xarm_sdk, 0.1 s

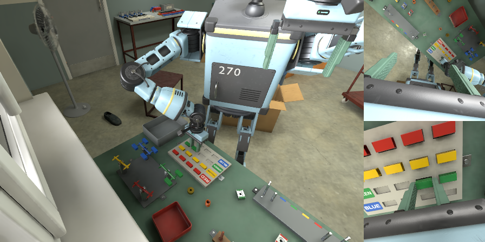R 272 -147 795, 0 -1 -100, -51 -86 1, 33. L 474 98 1338, -1 0 -100, 0 -100 0, 110. Base. Camera 921 -23 1509, -74 -22 -64, -29 96 1
right.set_servo_cartesian([272.0, -147.2, 794.8, 179.6, -0.1, -30.9])
right.set_gripper_position(255)
left.set_servo_cartesian([474.0, 97.8, 1338.0, 179.9, 0.4, 0.0])
left.set_gripper_position(850)
base.move(0.0, 0.0, 0.0)

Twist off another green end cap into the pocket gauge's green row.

right.set_servo_cartesian([273.1, -148.1, 789.8, 179.6, -0.1, -31.0])
right.set_gripper_position(0)
left.set_servo_cartesian([473.8, 97.7, 1338.2, 179.9, 0.4, 0.0])
base.move(0.1, -0.1, 0.0)
